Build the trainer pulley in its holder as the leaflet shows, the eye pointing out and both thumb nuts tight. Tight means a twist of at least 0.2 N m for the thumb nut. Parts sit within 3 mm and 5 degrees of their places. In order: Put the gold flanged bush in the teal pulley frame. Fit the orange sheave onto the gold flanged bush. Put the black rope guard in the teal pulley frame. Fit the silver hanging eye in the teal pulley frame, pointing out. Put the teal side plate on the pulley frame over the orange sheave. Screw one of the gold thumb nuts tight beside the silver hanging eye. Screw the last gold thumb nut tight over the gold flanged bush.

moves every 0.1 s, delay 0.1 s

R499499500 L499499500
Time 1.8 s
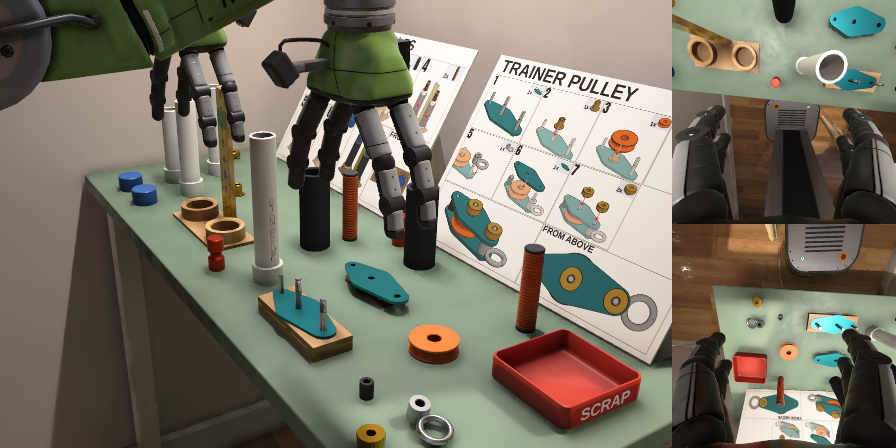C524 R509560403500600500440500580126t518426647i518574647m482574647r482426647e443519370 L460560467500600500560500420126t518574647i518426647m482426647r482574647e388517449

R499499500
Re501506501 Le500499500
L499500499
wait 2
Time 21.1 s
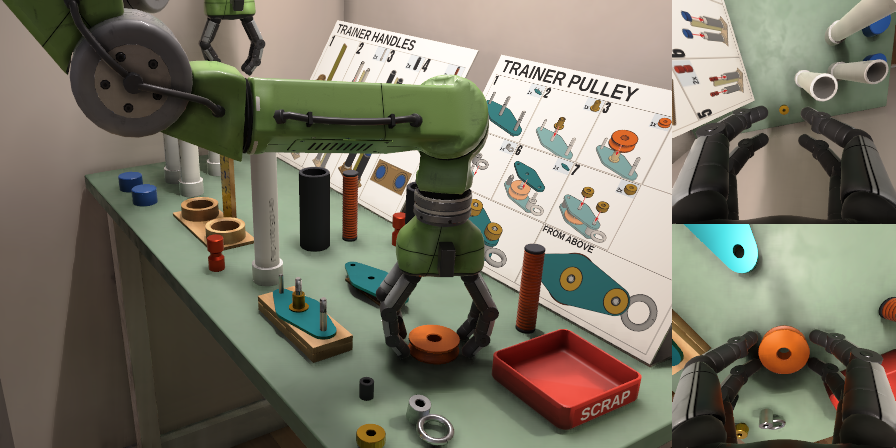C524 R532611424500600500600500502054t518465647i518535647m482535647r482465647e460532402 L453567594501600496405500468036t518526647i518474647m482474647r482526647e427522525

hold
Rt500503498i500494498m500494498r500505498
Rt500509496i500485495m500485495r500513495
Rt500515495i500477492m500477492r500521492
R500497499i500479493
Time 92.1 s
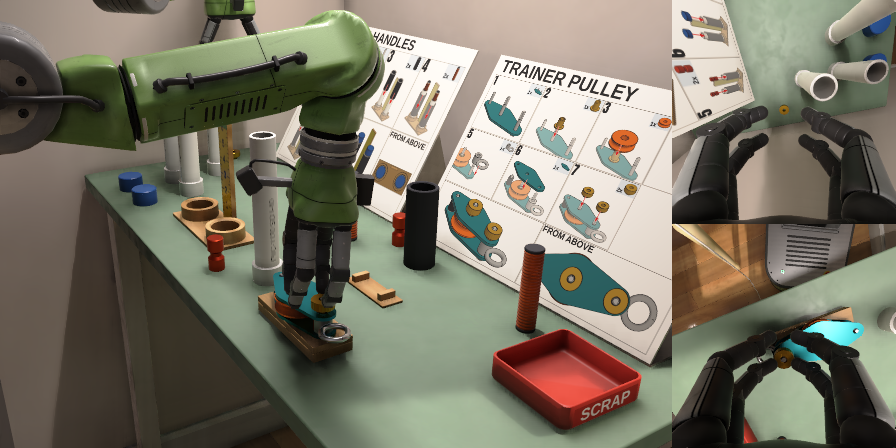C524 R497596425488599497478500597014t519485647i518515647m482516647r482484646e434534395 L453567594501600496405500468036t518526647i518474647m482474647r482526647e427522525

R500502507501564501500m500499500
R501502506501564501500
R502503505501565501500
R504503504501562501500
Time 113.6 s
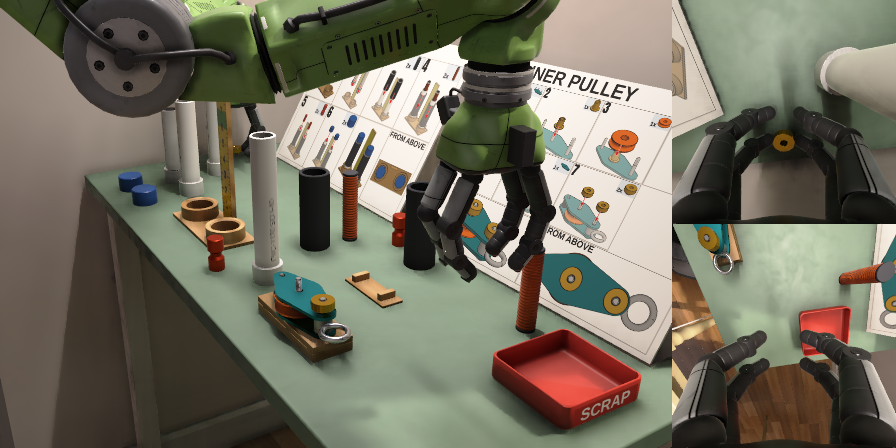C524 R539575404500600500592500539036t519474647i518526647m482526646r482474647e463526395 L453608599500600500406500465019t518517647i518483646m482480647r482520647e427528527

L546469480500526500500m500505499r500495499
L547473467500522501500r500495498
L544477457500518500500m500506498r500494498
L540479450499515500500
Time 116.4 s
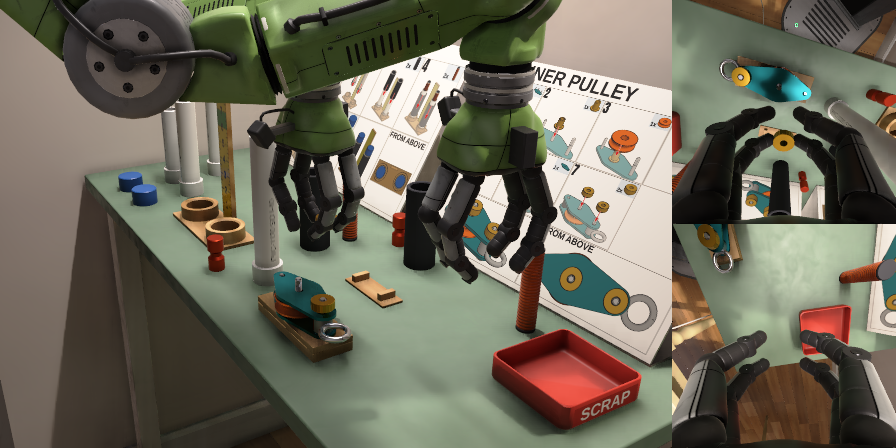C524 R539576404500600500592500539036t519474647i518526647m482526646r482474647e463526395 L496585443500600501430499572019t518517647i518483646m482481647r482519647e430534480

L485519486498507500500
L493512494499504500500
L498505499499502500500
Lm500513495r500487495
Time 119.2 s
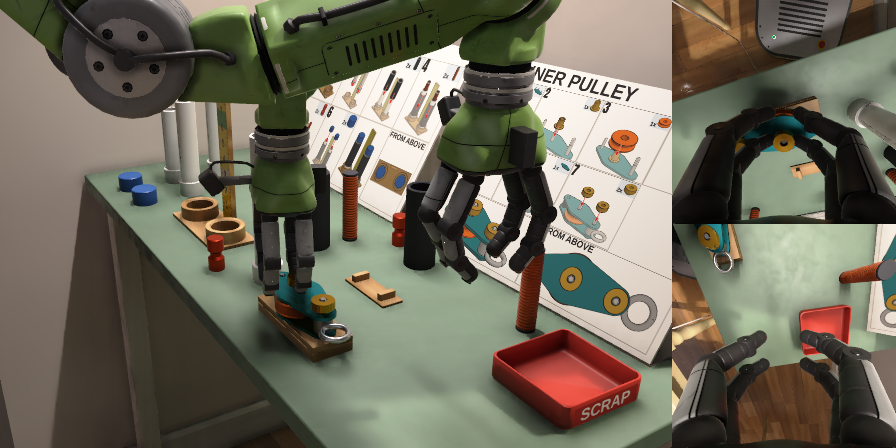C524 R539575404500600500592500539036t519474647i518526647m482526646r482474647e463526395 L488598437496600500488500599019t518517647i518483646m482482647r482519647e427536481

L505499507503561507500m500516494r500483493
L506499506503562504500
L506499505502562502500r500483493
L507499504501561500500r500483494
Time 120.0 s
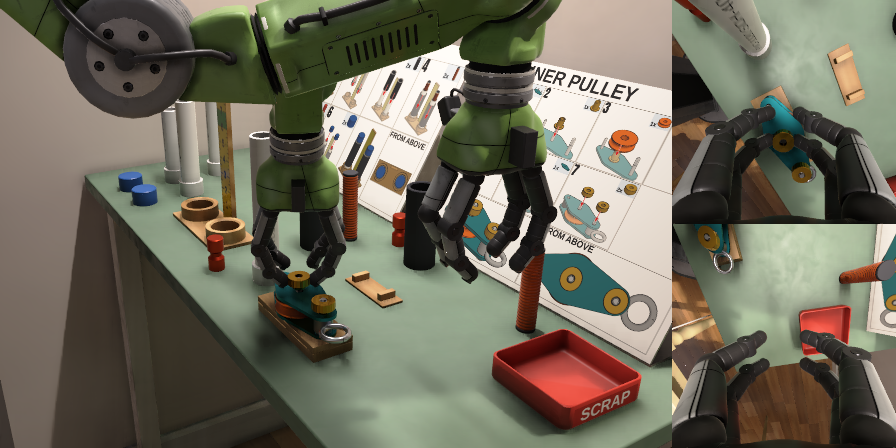C524 R539575404500600500592500539036t519474647i518526647m482526646r482474647e463526395 L493598442500599514600500497019t518517647i518483646m482481647r482518647e430533478

L506500495500561500500
L504500494500561500500m500518493r500482493
L503500493500561499500
L501500493500561499500
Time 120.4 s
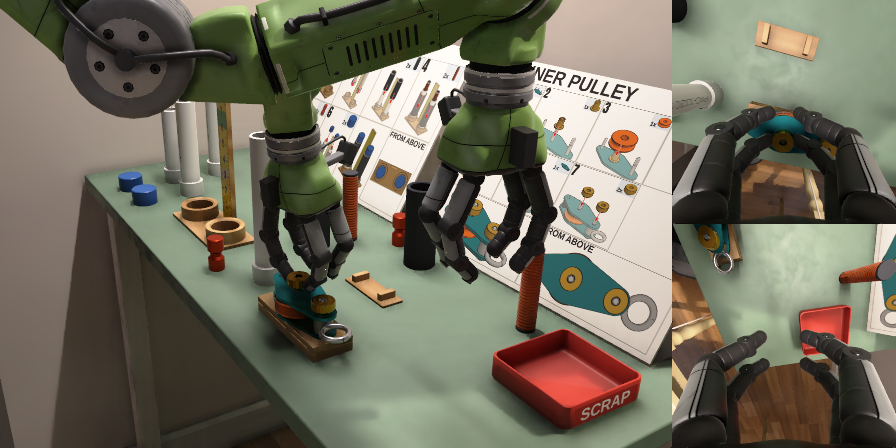C524 R539576404500600500592500539036t519474647i518526647m482526646r482474647e463526395 L496598440510599509562500422019t518517647i518482646m482481647r482518647e427533480

L500500493500557500500m500519493
L499500496500537500500
hold
Lm500519493
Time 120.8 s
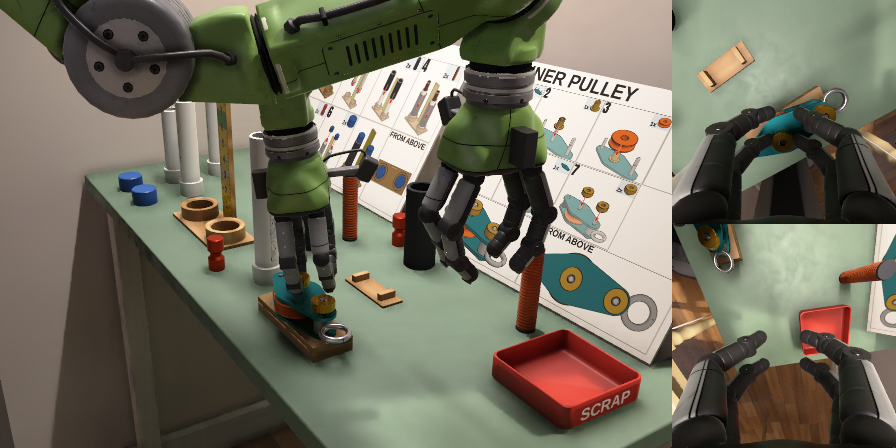C524 R539575404500600500592500539036t519474647i518526647m482526646r482474647e463526395 L497598437514599499493500400019t518517647i518483646m482481647r482518647e425533482

L499500501499500500500
R499499501 Lm500520493
hold
Lt500503500i500498500m500518493r500485493
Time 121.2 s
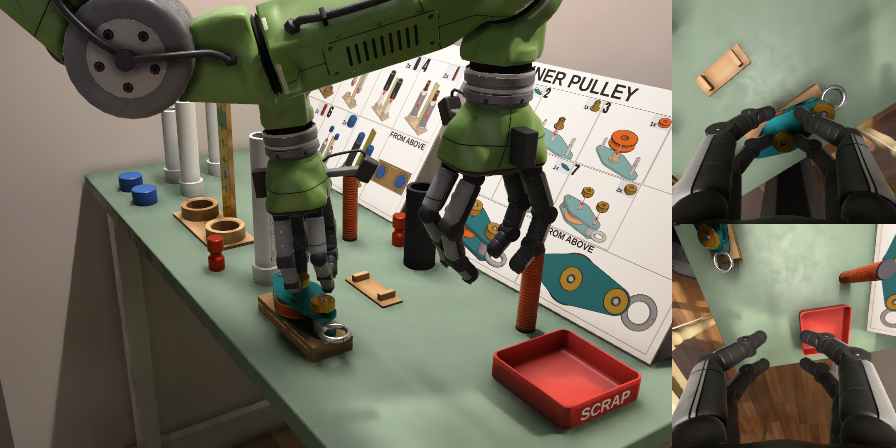C524 R539576404500600500592500539036t519474647i518526647m482526646r482474647e463526395 L497598437514599498491500400019t518517647i518483646m482481647r482518647e425533482

L499499501t500508500i500492500m500512494r500490494
Lm500510494r500491494
L499498500m500509494r500492495
L499496500i500498500m500507496r500492496
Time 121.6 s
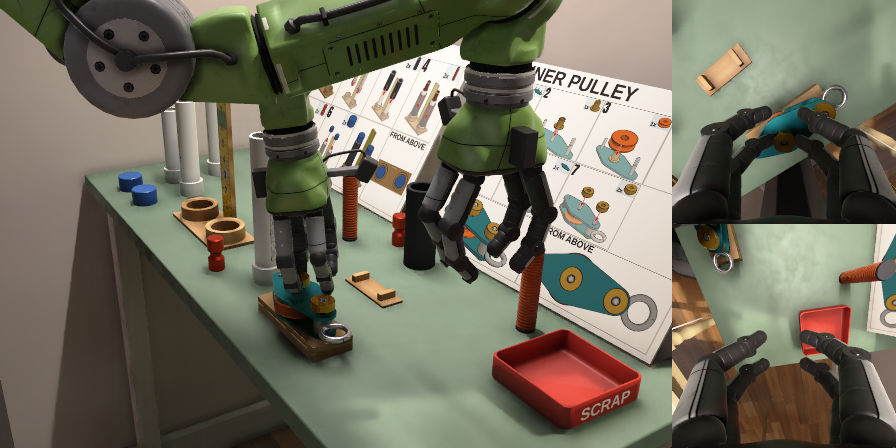C524 R539576404500600500592500539036t519474647i518526647m482526646r482474647e463526395 L497598437514599498491500400031t518524647i518477646m482482646r482520645e425533482

L499489500m500506497r500493497
L499483500501500500500m500504498r500494498
L499486500m500503499r500494498
L498495501m500494502r500505502
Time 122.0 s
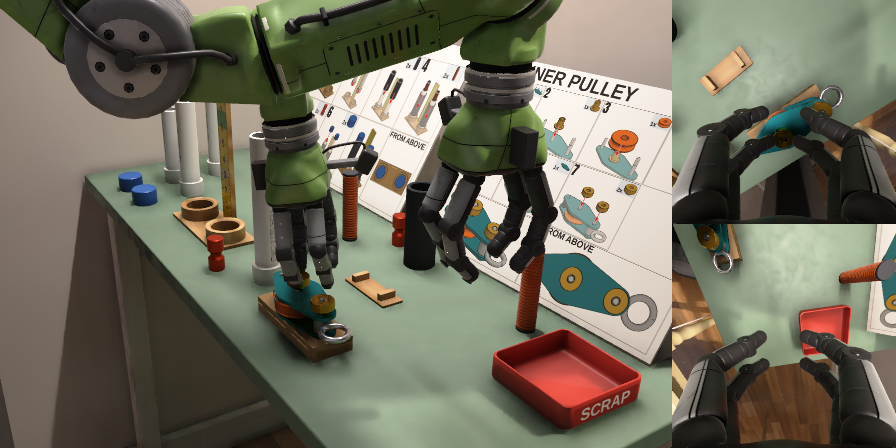C524 R539575404500600500592500539036t519474647i518526647m482526646r482474647e463526395 L497595437514599499491500400034t518525647i518475646m482485643r482516643e425532482

Lm500490504r500509503
Lm500491503r500509503
hold
hold
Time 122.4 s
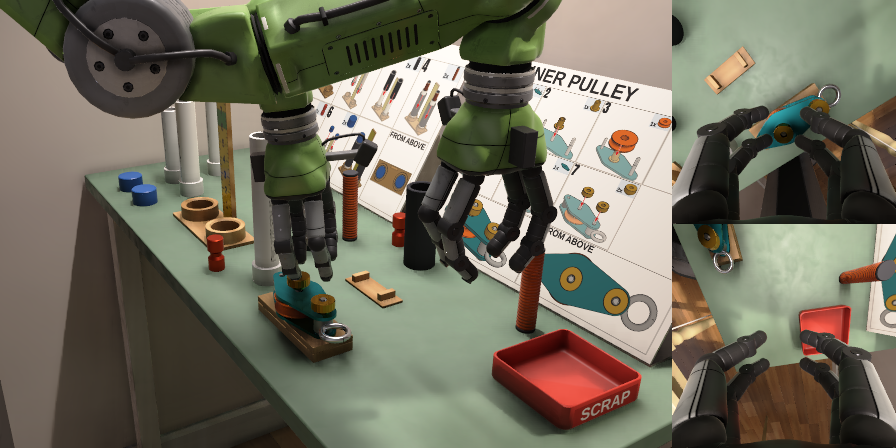C524 R539575404500600500592500539036t519474647i518526647m482526646r482474647e463526395 L497593437514599499491500400034t518525647i518475646m482478646r482523646e425532482

L499500504500477499500t500494499i500505500m500504500r500496500
L498500507500453499500
L497500507500441500500t500495500
L496500507500441500500t500496500i500505500m500504500r500496500
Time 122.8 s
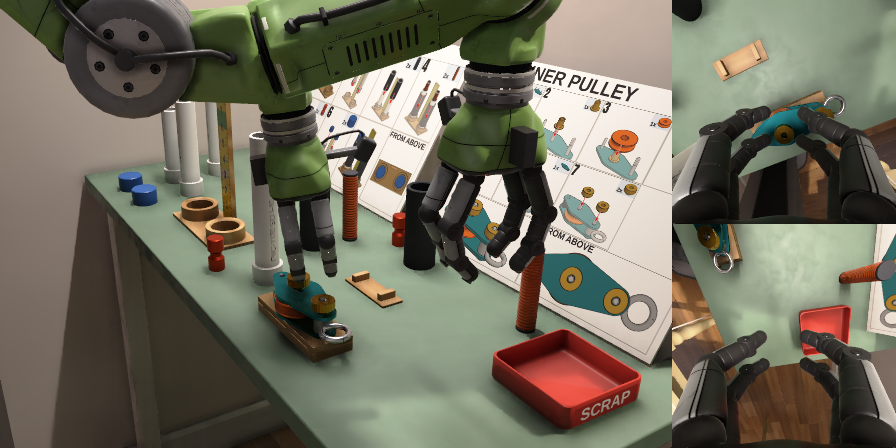C524 R539575404500600500592500539036t519474647i518526647m482526646r482474647e463526395 L497594439514599503522500402027t518521646i518478646m482479646r482522646e425532482

L495499506500441500500t500496500i500505500m500504500r500496500
L493499505500441500500t500497500m500504500r500496500
L492499503500440500500t500496499i500506498m500505498r500495498
L492500502500441500500t500488495i500517493m500517493r500483493
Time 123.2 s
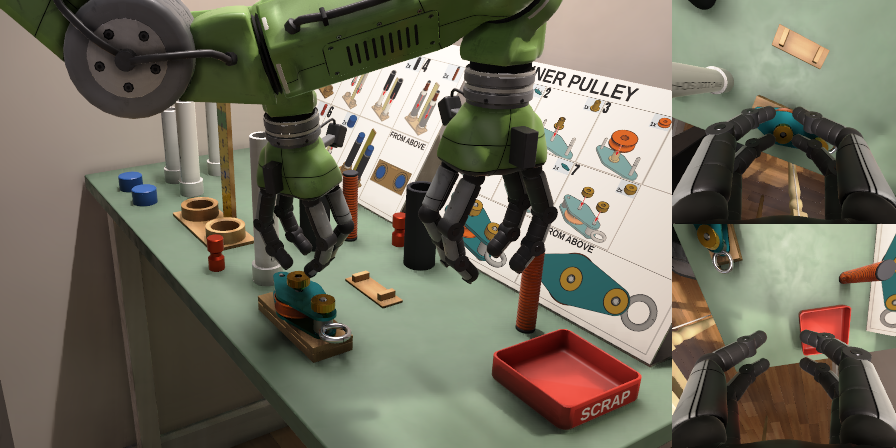C524 R539576404500600500592500539036t519474647i518526647m482526646r482474647e463526395 L495594442507599512587500452017t518516646i518483646m482483646r482517646e428532479

L491500501500441500500t500499500i500503500m500502500r500498500
L491500499500441500500t500494498i500509497m500508497r500491497
L492499497500441500500t500507503i500491504m500492504r500508504
L493499496500441500500
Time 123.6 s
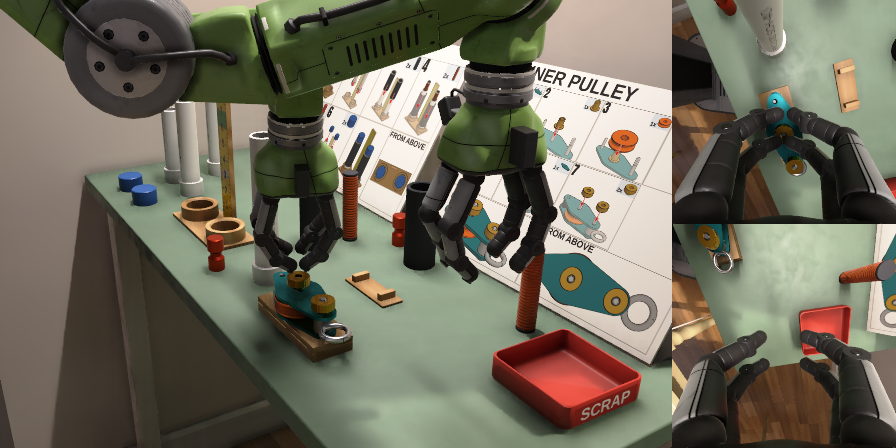C524 R539575404500600500592500539036t519474647i518526647m482526646r482474647e463526395 L491594442496599513594500533002t518510645i518492644m482491644r482509644e431532478

L494500495500440500500
L496499494500440500500
L497500494500441500500
L498499493500441500500
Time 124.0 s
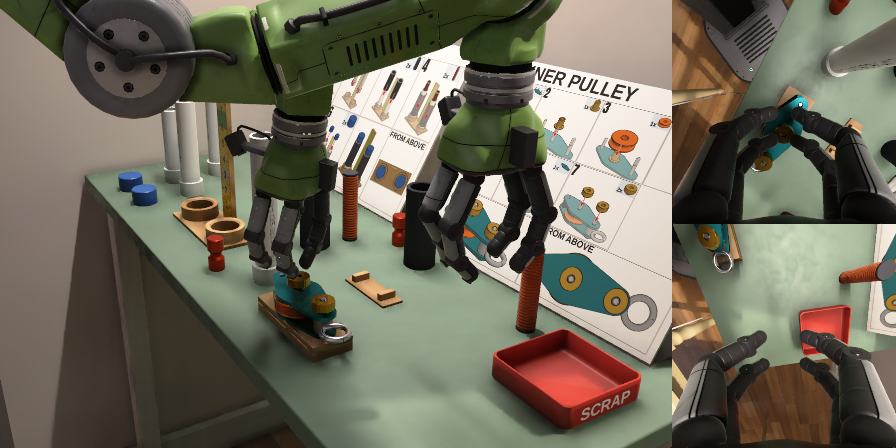C524 R539576404500600500592500539036t519474647i518526647m482526646r482474647e463526395 L489594439487599506537499593015t518515647i518485647m482485646r482515647e432533478

L499500493500441500500
L501499493500441499500
L503499494499441499500
L504499495499440499500
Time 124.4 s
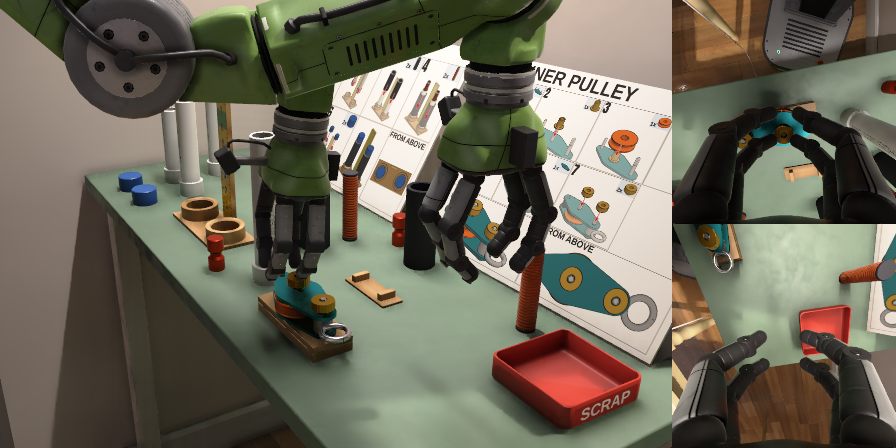C524 R539576404500600500592500539036t519474647i518526647m482526646r482474647e463526395 L489594436488599495456499590015t518516647i518485647m482485647r482515647e431535479

L505500496499440500500
L505501497500444500500
L503504499500464500500
L500507500500490499500
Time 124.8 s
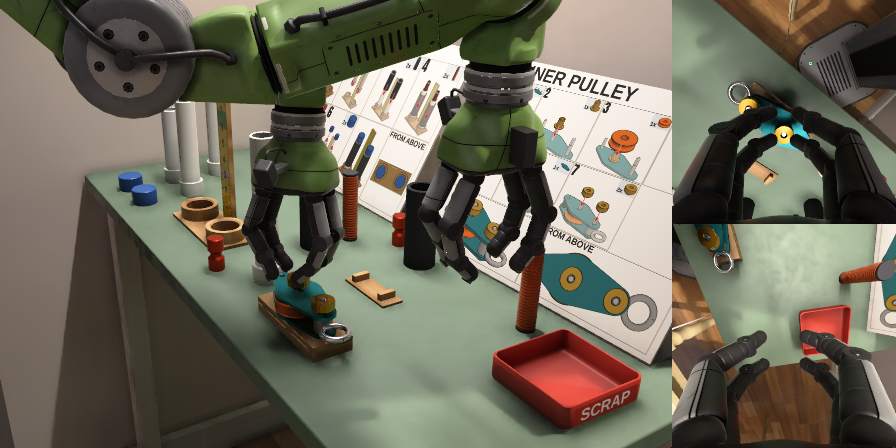C524 R539575404500600500592500539036t519474647i518526647m482526646r482474647e463526395 L492594434496599487404500528015t518516647i518485647m482485647r482515647e428536481

L496506502500521500500
L493503503500546500500
L493503505500559500500
L493503507500562501500
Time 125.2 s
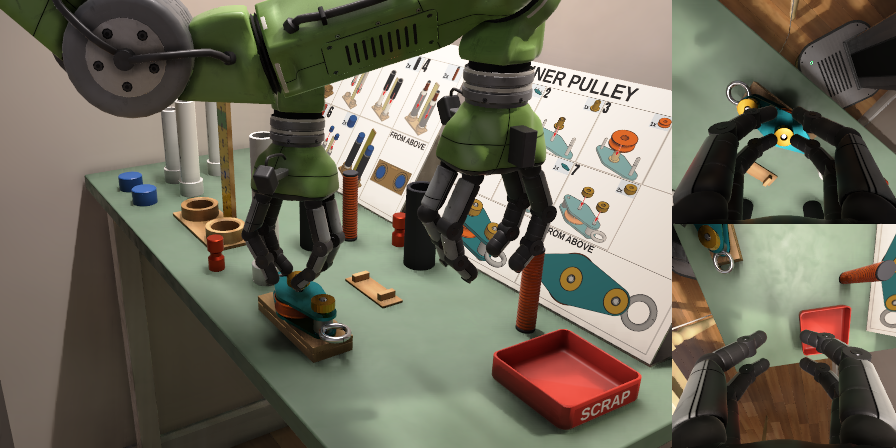C524 R539575404500600500592500539036t519474647i518526647m482526646r482474647e463526395 L491595434495599488407500536015t518516647i518485647m482485646r482516646e429536481

L495503508500562501500
L496503509500562501500m500499501
L498503509500563501500
L500503509501563501500
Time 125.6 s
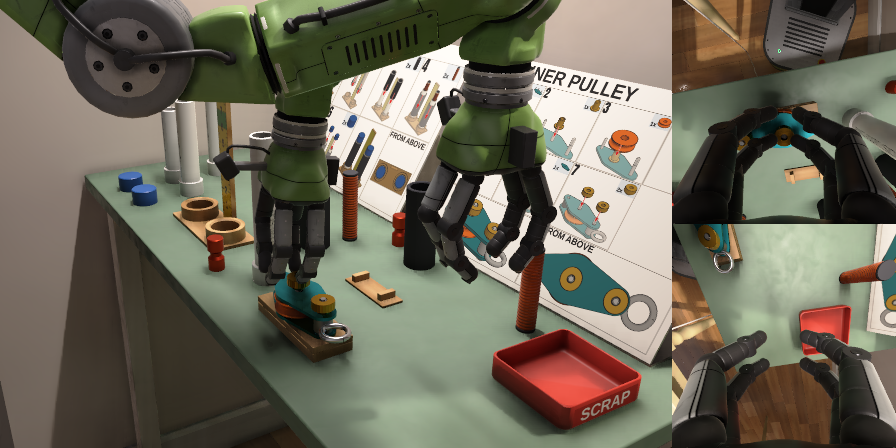C524 R539575404500600500592500539036t519474647i518526647m482526646r482474647e464526395 L489595437487599497476500597015t518516647i518485647m482485646r482516646e431535479

L502503509501562501500
L503503508501562501500m500499501
L503503508501562501500r500499501
L503503507501562500500m500499501
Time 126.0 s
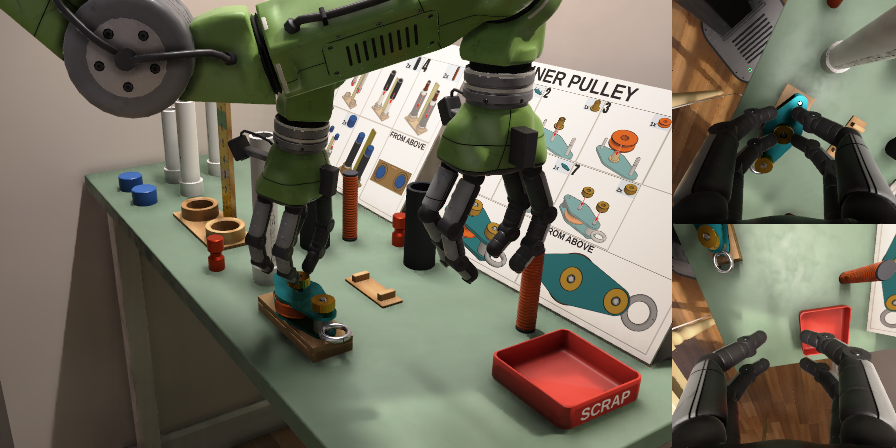C524 R539576404500600500592500539036t519474647i518526647m482526646r482474647e464526395 L490595440489599508559500581015t518516647i518485647m482484646r482516647e432533477

L504503506501562500500
L505503505501562500500
L506503503501562500500
L506503501502562500500
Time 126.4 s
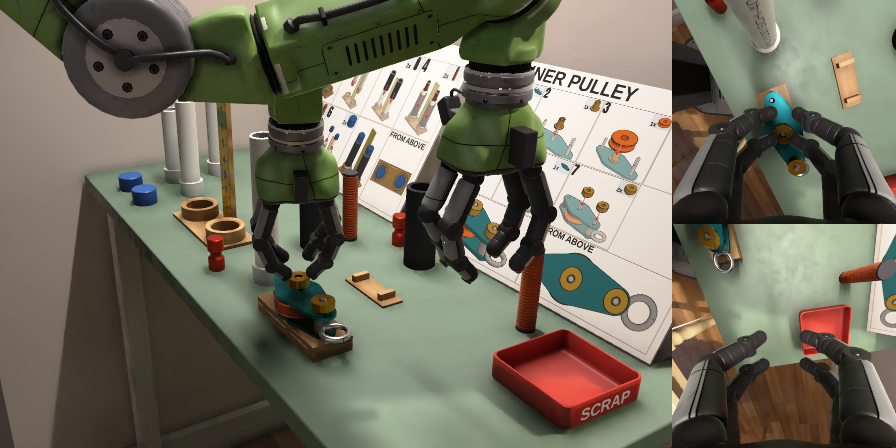C524 R539575404500600500592500539036t519474647i518526647m482526646r482474647e463526395 L493595441500599513600499507015t518516647i518485647m482484646r482515647e430533478

L506503499502562500500r500500499
L506503498501562500500
L505503497501562500500m500500501
L504503495500562499500
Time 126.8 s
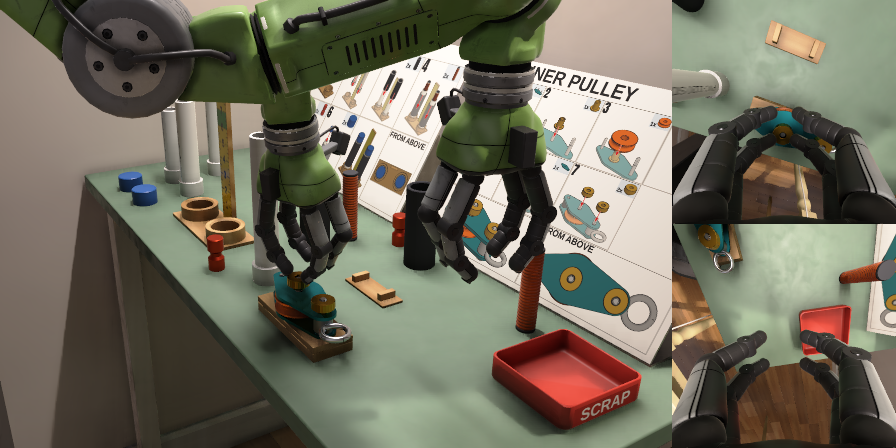C524 R539575404500600500592500539036t519474647i518526647m482526646r482474647e464526395 L496595440509599510570500429015t518516647i518485647m482484646r482515647e427533480

L502503494500562499500
L501503494500559499500
L500503496500539499500m500500501
hold
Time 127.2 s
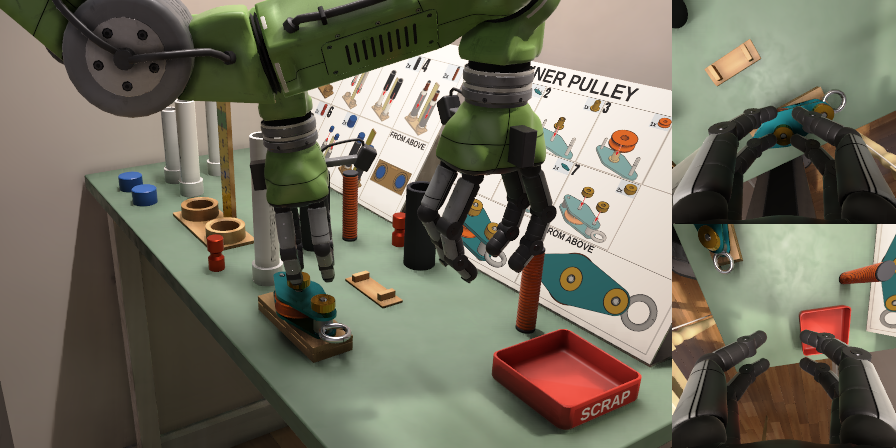C524 R539575404500600500592500539036t519474647i518526647m482526646r482474647e464526395 L497595438514599501502500400015t518516647i518485647m482484646r482516646e425532482

Lr500499500
hold
L500502500
L500498500
L500494501500497500500m500500502
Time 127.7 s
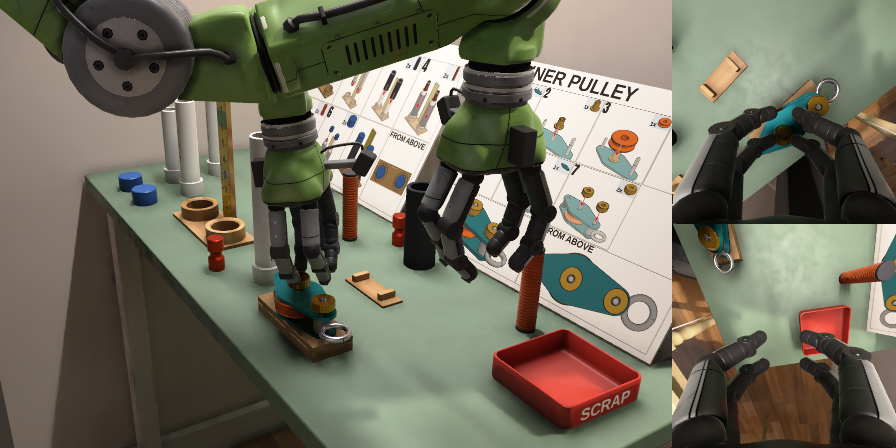C524 R539575404500600500592500539036t519474647i518526647m482526646r482474647e464526395 L497595437514599498479501402015t518516647i518485647m482484646r482516647e425532482

L500494504500477500500m500500501
L499497506500454499500m500501500
L497499507500442499500m500501499
L496499508500439499500
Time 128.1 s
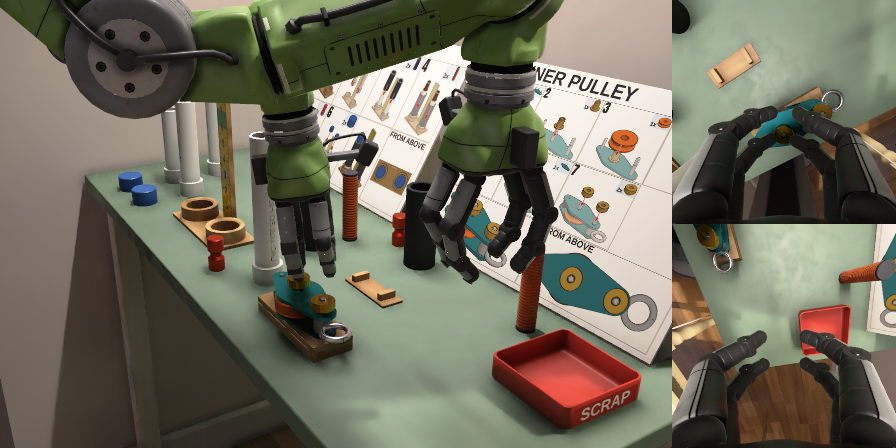C524 R539576404500600500592500539036t519474647i518526647m482526646r482474647e464526395 L497594438514599502511500401015t518516647i518485647m482484648r482515646e425532482

L495499507500439500500m500500499
L494500506500439500500
L493500504500439500500
L492500503500439500500
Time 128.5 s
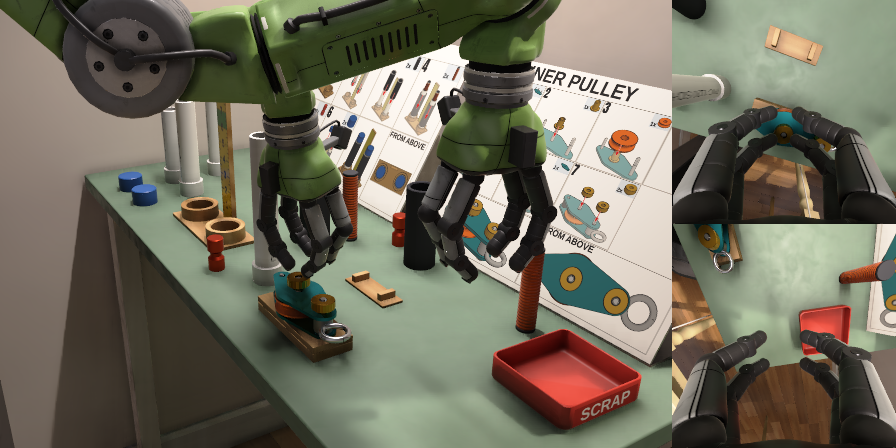C524 R539575404500600500592500539036t519474647i518526647m482526646r482474647e463526395 L495594441508599512583500444015t518516647i518485647m482485647r482515646e428532479

L491500501500439500500
L491499500500439500500
L491499498500439500500
L493499496500439500500
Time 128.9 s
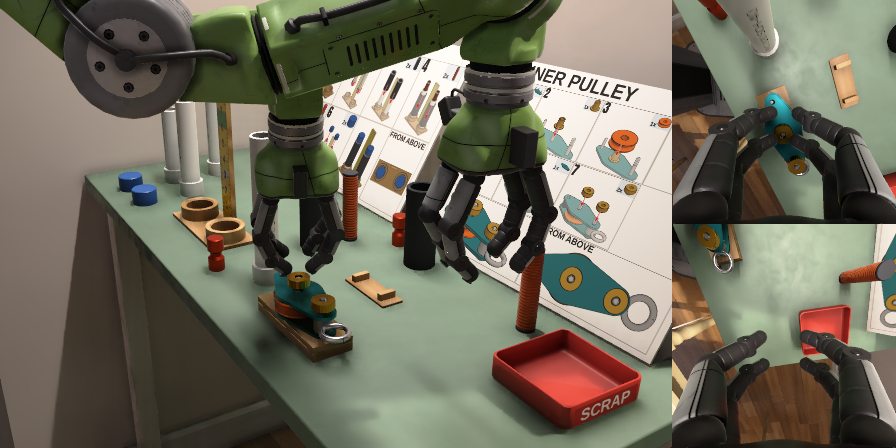C524 R539575404500600500592500539036t519474647i518526647m482526646r482474647e463526395 L492594442497599514596500527015t518516647i518485647m482485647r482515646e431532478

L494500495500439500500
L495500494500440500500
L496500493500440500500
L498499493500439500500
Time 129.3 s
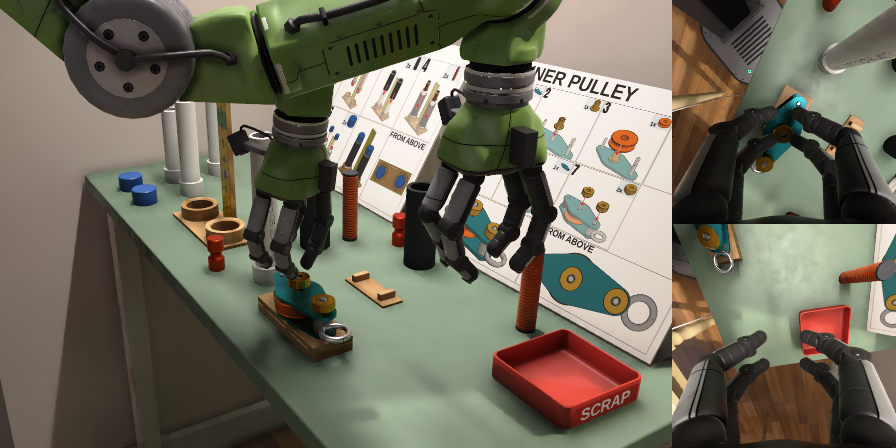C524 R539576404500600500592500539036t519474647i518526647m482526646r482474647e463526395 L489594440488599507542499591015t518516647i518485647m482485647r482515646e432533478

L499500493500439499500
L501500493499439499500
L503499494499439499500
L504499495499439500500
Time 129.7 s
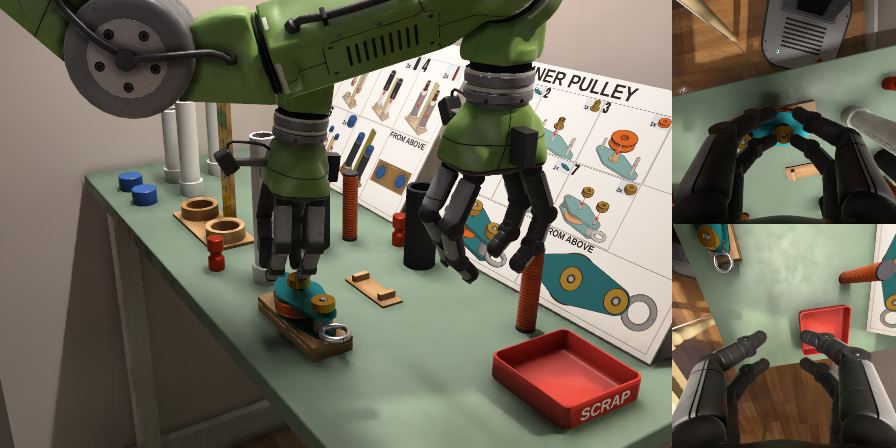C524 R539575404500600500592500539036t519474647i518526647m482526646r482474647e463526395 L489594436488599495458499591015t518516647i518485647m482485647r482515646e431535479

L505500496500439500500
L505501497500443500500
L503504498499463499500
L500507500499488499500
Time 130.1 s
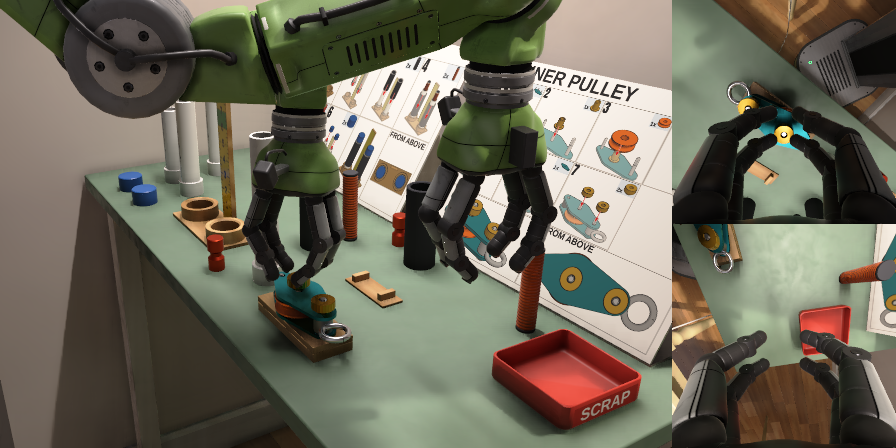C524 R539575404500600500592500539036t519474647i518526647m482526646r482474647e463526395 L492594434496599488404499529015t518516647i518485647m482485647r482515646e428536481

L496506502500521500500
L494504503501546500500
L493504505500559500500r500500501
L494504507500562501500
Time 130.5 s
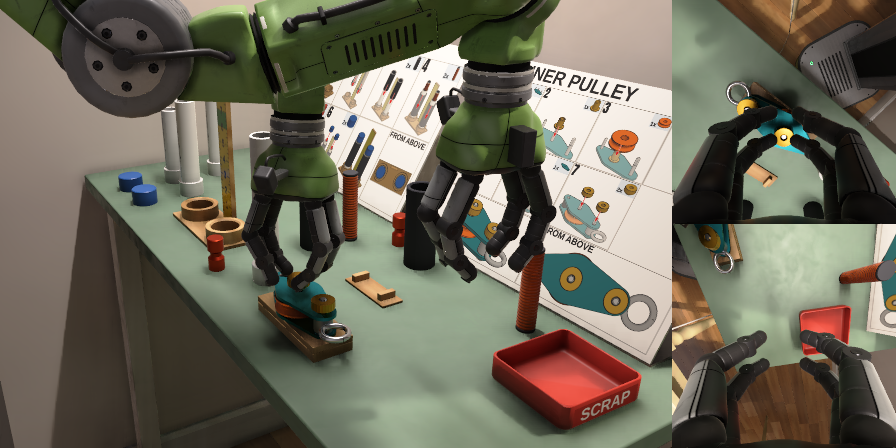C524 R539575404500600500592500539036t519474647i518526647m482526646r482474647e463526395 L491595434494599488411500545015t518516647i518485647m482485646r482516646e429536481

L495504508500563501500
L497504509500563501500
L498503509500562501500
L500503509500562501500
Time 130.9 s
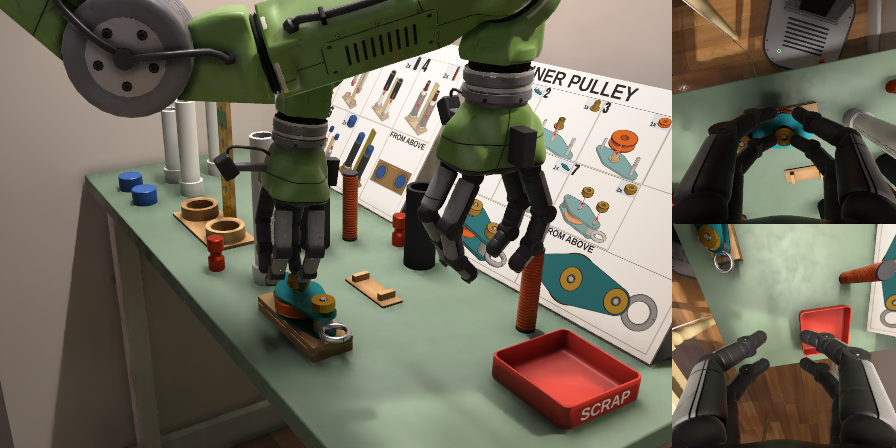C524 R539575404500600500592500539036t519474647i518526647m482526646r482474647e464526395 L489595437487599497477500597015t518516647i518485647m482485646r482516646e431535479

L502503508500563501500m500500501
L503504508500563500500
L504503507501562500500r500501502
L504503506501562501500
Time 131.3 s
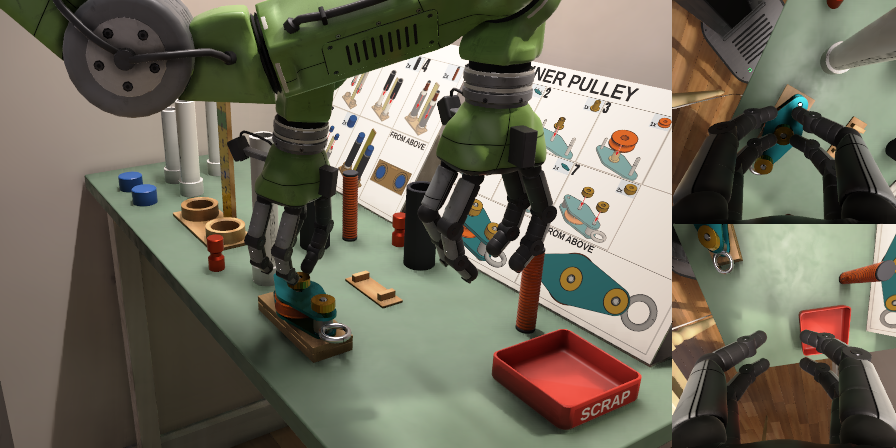C524 R539575404500600500592500539036t519474647i518526647m482526646r482474647e464526395 L490596440490599508559500581015t518516647i518485647m482484647r482515646e432533478

L505503505501562501500
L505503505501562501500
L506503503501562500500r500499500
L506503501501563500500r500499499
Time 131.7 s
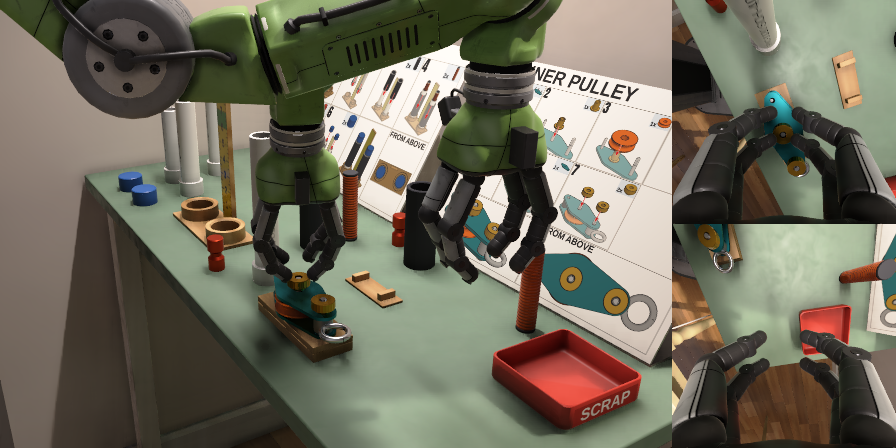C524 R539575404500600500592500539036t519474647i518526647m482526646r482474647e463526395 L493596441499599513600500507015t518516647i518485647m482484647r482516648e430533478

L506503499501563499500
L506503498501562499500m500501500
L505503497501562499500
L504503495501562499500m500502500r500499499
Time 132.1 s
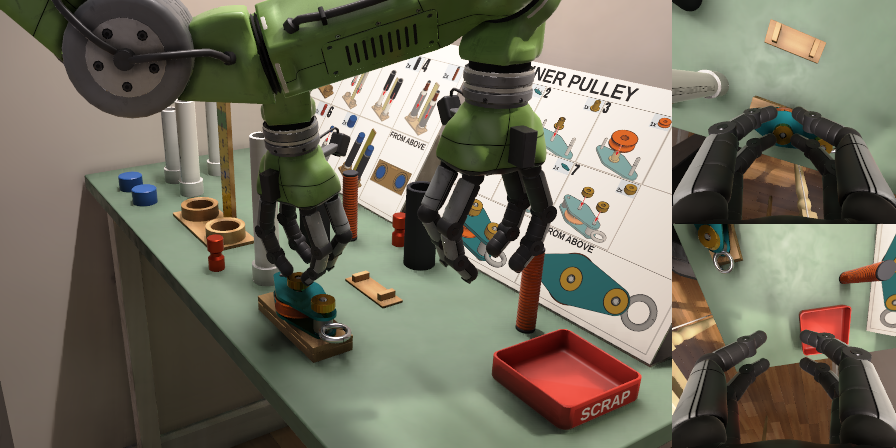C524 R539575404500600500592500539036t519474647i518526647m482526646r482474647e464526395 L496596440510599510570500428015t518516647i518485647m482484647r482516647e427533480

L503503494500562499500
L502503494500558499500m500502501
L501503496500538499500
L500503498500516499500
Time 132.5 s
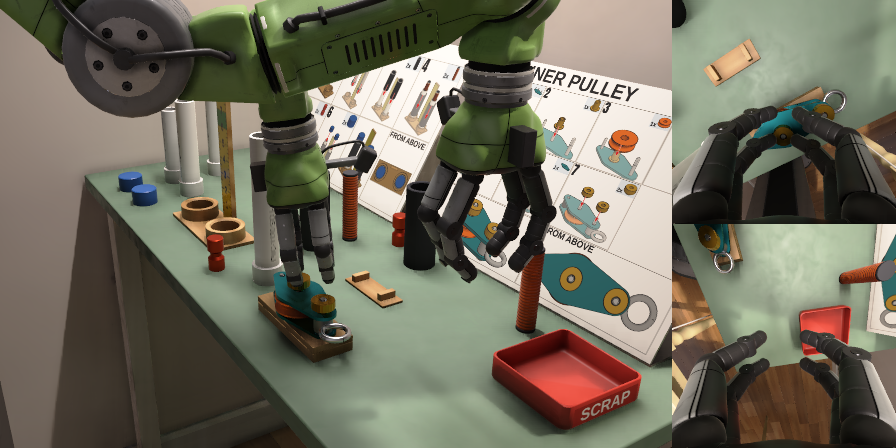C524 R539575404500600500592500539036t519474647i518526647m482526646r482474647e464526395 L497596438514599499493500400015t518516647i518485647m482484646r482516646e425532482

Lr500498500
hold
L501502500
L500497500r500497500e500503500
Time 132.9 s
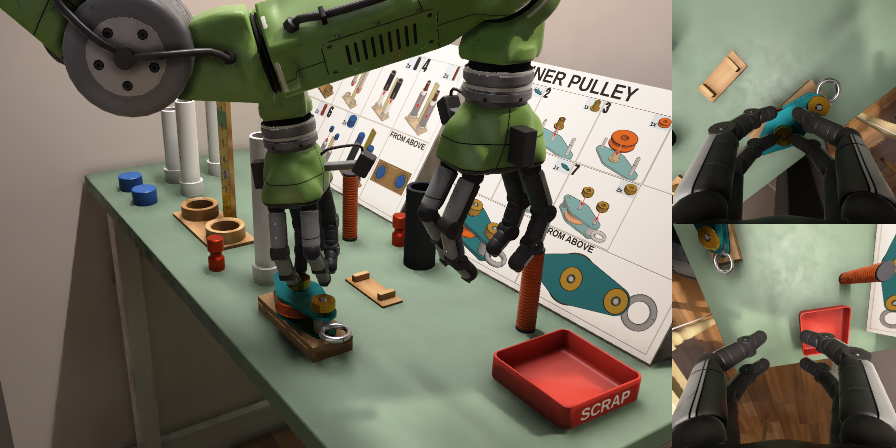C524 R539575404500600500592500539036t519474647i518526647m482526646r482474647e464526396 L497596437514599498479501402015t518516647i518485647m482484646r482517647e425532482

L500493501500497500500e500502500
L500494503500477500500e501501499
Re500498500 L499496506500455499500m500499500r500501500e503501497
L497499508500442499500
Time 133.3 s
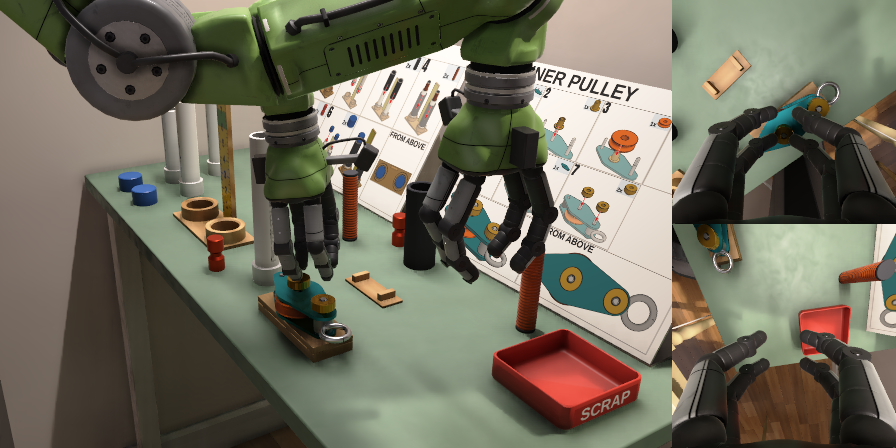C524 R540576404500600500592500539036t519474647i518526647m482526646r482474647e464526395 L497594437514599499491500400015t518516647i518485647m482486647r482514647e425533482

L496499508500439499500
L494500507500439500500
L494499505500439500500
L493500504500439500500
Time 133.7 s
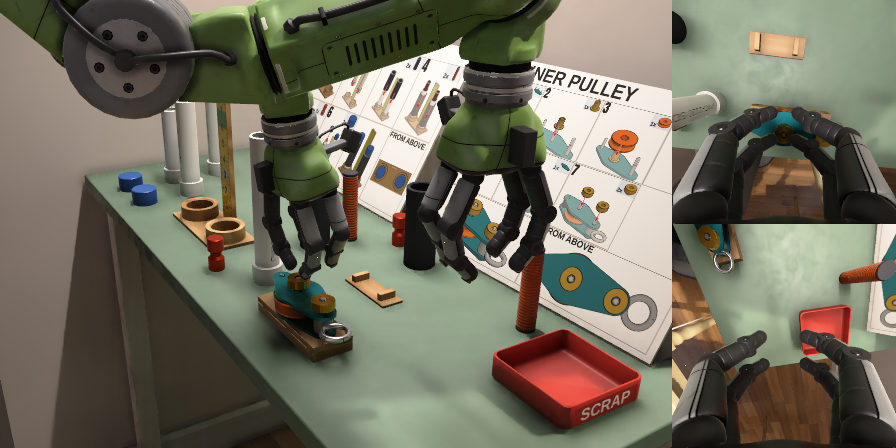C524 R539575404500600500592500539036t519474647i518526647m482526646r482474647e463526395 L496594441511599510569500427015t518516647i518485647m482484647r482515647e427533480

L493500503500439500500
L491500502500439500500
L491500500500439500500
L492499498500439500500
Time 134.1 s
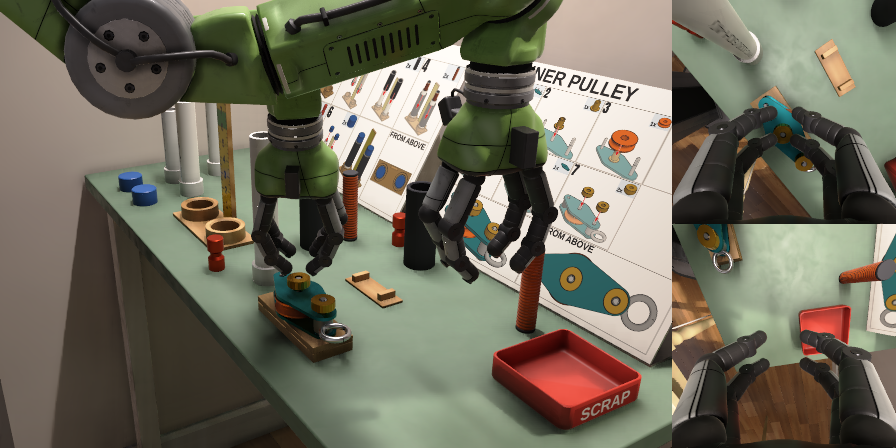C524 R539576404500600500592500539036t519474647i518526647m482526646r482474647e463526395 L493594442499599514600500506015t518516647i518485647m482484647r482515647e430533478

L492499496500439500500
L494499495500439500500
L495500494500440500500
L496500493500440500500
